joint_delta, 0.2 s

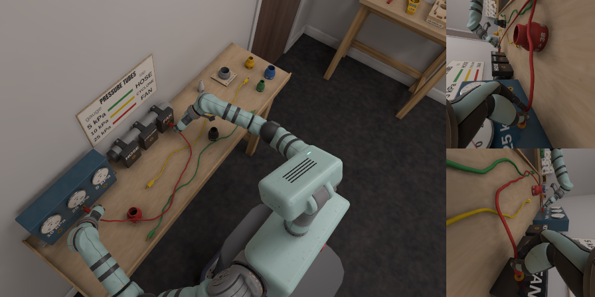R joints 56 31 -27 60 100 -71 -77, 663 -152 49, 58 7 -81, -13 99 0, 0, tips 14 33 104, 13 48 105, 5 38 52. L joints 35 42 -4 80 90 -76 -64, 612 335 50, 58 14 -80, -23 97 0, 0, tips 10 -33 104, 14 -48 105, 5 -37 53. Torso joints 261. Base. Camera 79 367 1214, 27 -43 -86, -76 -65 9

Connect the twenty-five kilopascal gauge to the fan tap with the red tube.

R506495501484501500491501t500516493i502484493m500500500 L507497499487500501492500t505479491i504519491m500501500 B500500500
